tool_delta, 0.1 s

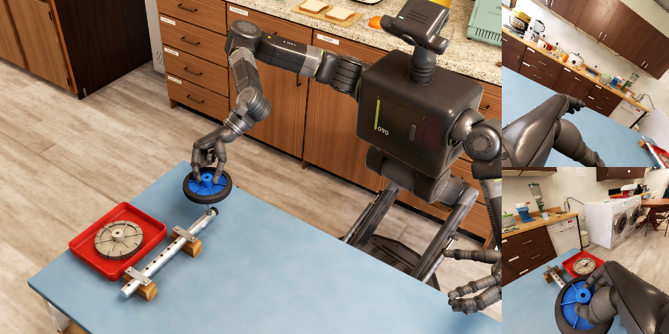R -114 870 959, -8 75 -66, -99 0 12, 14, tips 15 25 124, 15 63 125, 7 45 62, -10 43 56, -22 42 51. L 395 824 624, -92 35 17, 21 10 97, 96, tips 15 12 123, 21 -106 124, 4 -106 125, -13 -107 122, -28 -104 102. Base. Camera 1899, 0 66 75, 100 0 0

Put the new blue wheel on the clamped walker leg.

R491502506500500501487t502518495i502483494m500500500r499500500l500500500 L500500500500500500500 B500500500
